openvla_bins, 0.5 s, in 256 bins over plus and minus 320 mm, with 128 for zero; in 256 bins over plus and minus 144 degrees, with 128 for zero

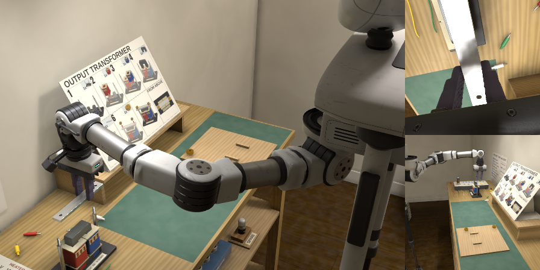R -306 150 1337, 0 85 53, -88 -25 40, 25. Base. Camera 1016, 0 -85 -52

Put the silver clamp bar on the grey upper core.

121 137 125 128 128 128 32 128 128 128
